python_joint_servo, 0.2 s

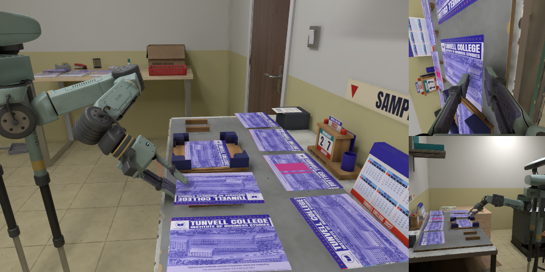R joints -50 104 90 129 128 90 -11, 762 -38 908, 72 24 -65, -61 -21 -76, 28. Torso joints 608. Base. Camera 1008 -608 1275, -27 89 -36, 96 29 0
arm.servo_j([-0.872, 1.807, 1.563, 2.252, 2.241, 1.571, -0.187])
arm.gripper.move(0.028)
torso.move(0.608)
base.move(0.000, 0.000, 0.000)

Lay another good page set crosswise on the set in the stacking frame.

arm.servo_j([-0.870, 1.814, 1.563, 2.244, 2.252, 1.568, -0.183])
